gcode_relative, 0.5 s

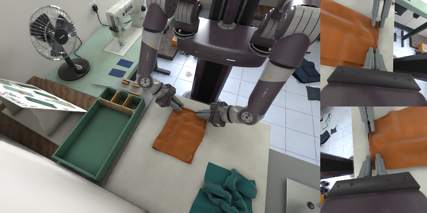R 413 -84 22, -12 68 -73, 99 0 -16, 16. L 416 20 22, -14 -72 -69, -98 2 18, 6. Base. Camera 814 15 657, -49 -25 -84, -39 92 -4

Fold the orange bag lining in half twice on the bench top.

T1 G91 G1 X1.4 Y-0.2 Z0.3 A-0.5 B-9.7 C0.0 S1.7
T2 G91 G1 X1.0 Y-0.2 Z0.3 A-0.2 B-9.9 C0.0 S1.2
